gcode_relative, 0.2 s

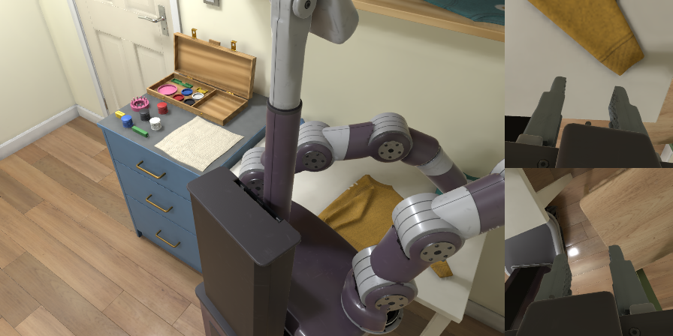R 359 -418 950, -1 2 -100, 9 -100 -2, 40. L 410 -175 849, -1 -1 -100, 17 -99 1, 46. Base. Camera -390 -339 1751, 46 57 -68, 78 -63 0

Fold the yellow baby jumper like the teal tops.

T1 G91 G1 X7.0 Y-20.7 Z0.6 A-0.6 B-0.3 C0.4 S40.4
T2 G91 G1 X7.2 Y-31.8 Z-12.0 A0.9 B-0.2 C0.0 S46.0
